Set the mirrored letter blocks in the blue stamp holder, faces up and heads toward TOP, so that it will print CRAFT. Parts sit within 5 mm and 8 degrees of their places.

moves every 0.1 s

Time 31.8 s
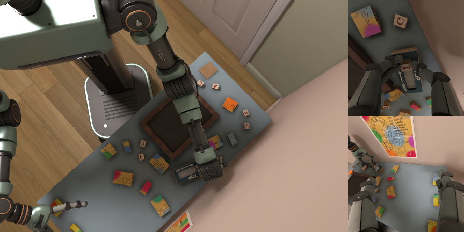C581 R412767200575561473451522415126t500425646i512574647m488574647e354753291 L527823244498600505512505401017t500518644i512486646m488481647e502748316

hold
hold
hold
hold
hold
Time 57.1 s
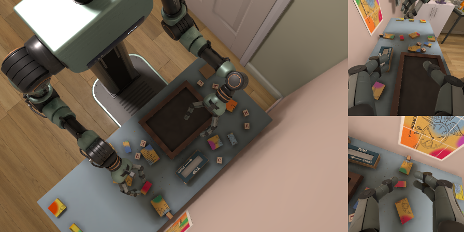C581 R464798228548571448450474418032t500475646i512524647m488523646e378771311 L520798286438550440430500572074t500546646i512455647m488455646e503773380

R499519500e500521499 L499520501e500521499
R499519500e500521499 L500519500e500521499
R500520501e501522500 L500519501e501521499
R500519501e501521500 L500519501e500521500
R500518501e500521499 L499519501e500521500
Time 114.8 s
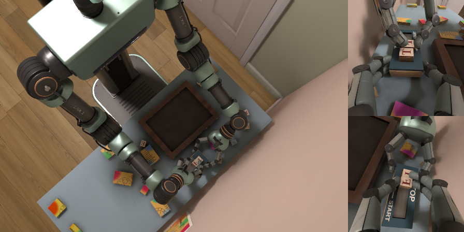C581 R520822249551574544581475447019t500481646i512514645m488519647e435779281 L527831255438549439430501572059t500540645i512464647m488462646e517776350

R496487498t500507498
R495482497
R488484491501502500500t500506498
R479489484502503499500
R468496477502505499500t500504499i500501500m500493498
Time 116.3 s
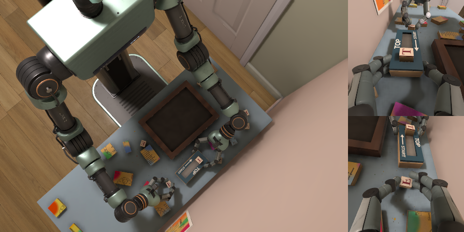C581 R492830227565567536566475429018t500481646i512514645m488519647e408782271 L527831255438549439430501572059t500540645i512464647m488462646e517776350

R500503501t500503499m500495499
R500501501t500501500m500498500
Rt500499500i500501500m500501500
Rt500498500i500503500m500502500
Rt500496500i500504500m500503500
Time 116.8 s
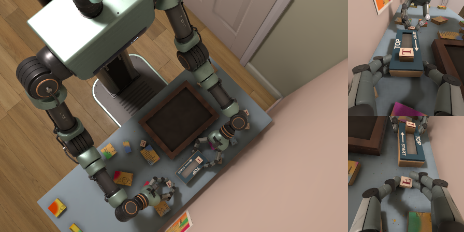C581 R492831227565567536566475429021t500480646i512515645m488521647e408782271 L527831255438549439430501572059t500540645i512464647m488462646e517776350

Rt500495500i500505500m500504500
Ri500506501
Ri500505501m500501499
Ri500504501
Rt500500499
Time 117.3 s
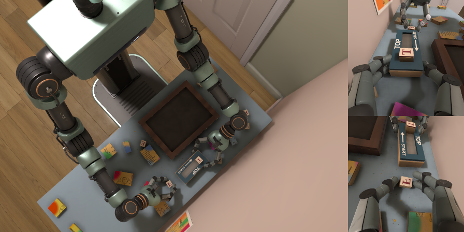C581 R492831227565567536566475429031t500475646i512522646m488523646e408782271 L527831255438549439430501572059t500540645i512464647m488462646e517776350

hold
hold
hold
hold
hold
R500500501502500499500
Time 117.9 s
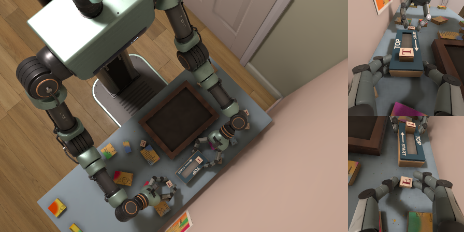C581 R492831227565567537566475429031t500475645i512523646m488523646e408782271 L527831255438549439430501572059t500540645i512464647m488462646e517776350

R500501501503500497500
R500501501503500496500
R500500501503500497500
R500499501502500498500
hold
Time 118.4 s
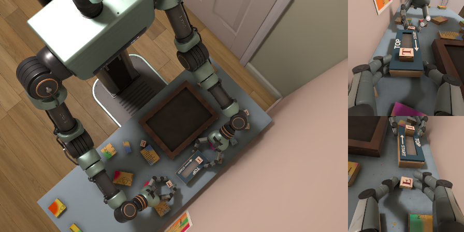C581 R492831227568562540564476427031t500475645i512523646m488523646e409781270 L527831255438549439430501572059t500540645i512464647m488462646e517776350

Li500519496
hold
hold
R500495501
R500490502
R499484502
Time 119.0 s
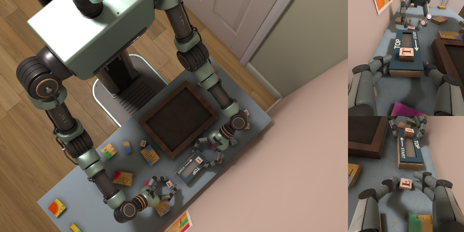C581 R492829228568562540564476427031t500475645i512523646m488523646e408781270 L527831255438549439430501572059t500540645i512464647m488462646e517776350

R501479502
R509479507500498502500
R520483515499496504500
R533486524498494506500
R540491529498493507500
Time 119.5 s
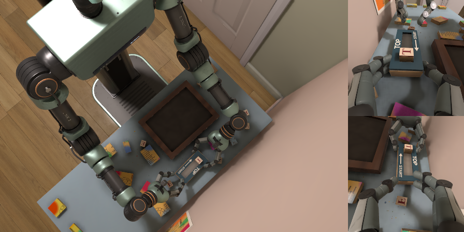C581 R502821235561567543570479432031t500475645i512523646m488523646e415781272 L527831255438549439430501572059t500540645i512464647m488463646e517776350

R538497528498492507500
R531503523497492507500
R522505516497493506500
R512506510498495505500
R505506505
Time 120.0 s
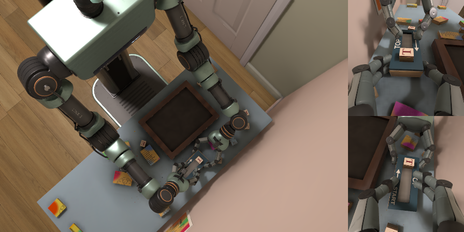C581 R515823243548574547580485442031t500475645i512523646m488523646e432777275 L527831255438549439430501572059t500540645i512464646m488463646e517776350

R501506502
R499507500
R498508500
R498511500
R498515499t500499501
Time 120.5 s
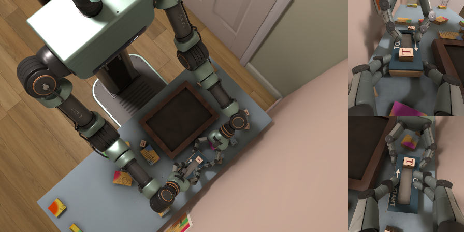C581 R515824244549573547580485442031t500475644i512523646m488524646e433776275 L527831255438549439430501571059t500539646i512463646m488462646e517776350

R497517499499500501500t500503500i500497500m500497500
R497519499t500506499i500495499m500495499
hold
hold
hold
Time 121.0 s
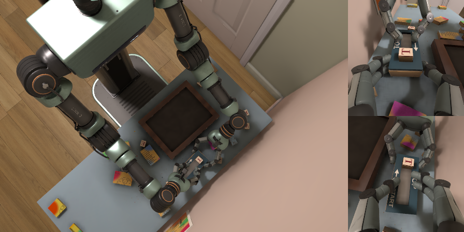C581 R516825243549573547580483443023t500480643i512518646m488522644e434776274 L527831255438549438430501571059t500539646i512463646m488461646e517775349

Rt500500501i500501500m500498501
Rt500499501i500502500
Rt500498502m500499502
R495518500t500497502i500502501
hold
hold
Ri500501500m500500501
Rt500496502
Ri500501500m500501502
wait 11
